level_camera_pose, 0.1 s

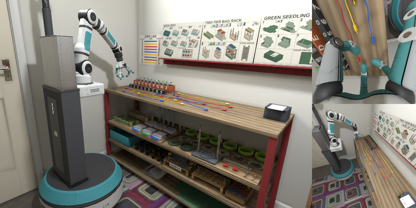R -284 260 1815, 23 97 4, -90 19 39, 39, tips 0 -28 133, 113 -37 129, 17 22 133, -17 22 133, -113 -37 129. Base. Camera 1173, 1 27 96, 100 -2 0
R429565704523597504410519539039t500500500i500500500m500500500r500500500l500500500 B500500500

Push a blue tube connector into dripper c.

R429569703508600499412508548040i501500500l499500500
